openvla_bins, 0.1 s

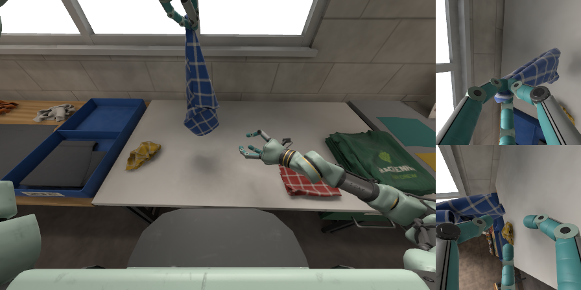R 121 -4 588, -65 -29 70, -16 96 25, 50, tips 0 -33 147, 29 16 146, -29 16 146. L -67 -324 382, 24 5 97, 53 83 -17, 0, tips 0 5 148, 4 -4 148, -8 -7 149. Base. Head 0 49. Camera 1430, 0 -66 -75

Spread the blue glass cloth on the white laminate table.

128 128 128 128 128 128 90 128 128 128 128 128 128 128 128 128 128 128 128 128 128 128 51 128 128 128 128 128 128 128 128 128 128 128 128 128 128
